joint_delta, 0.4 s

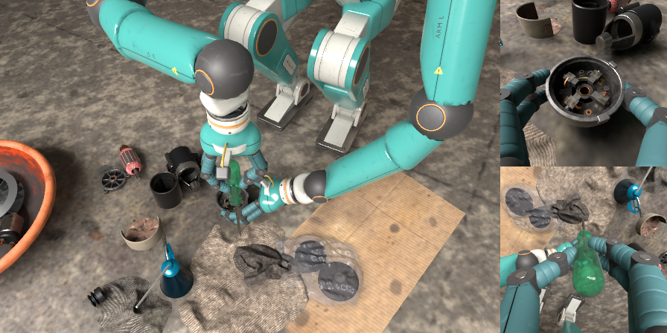R joints 101 20 -58 86 52 -102 138, 524 77 323, 0 -2 -100, 49 -87 2, 13, tips 0 -14 144, 12 13 145, -12 18 147. L joints 67 32 -85 59 -135 -24 -100, 416 -23 50, 31 -82 -48, -94 -35 -1, 72, tips 0 46 145, 12 -43 146, -12 -43 146. Torso joints 20. Camera 828 325 846, -51 -36 -78, -54 84 -4

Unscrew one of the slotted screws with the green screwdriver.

R499500500502500499502487t500527485i500480490m500472487 L475588572604537536471485t500466492i500529495m500528495
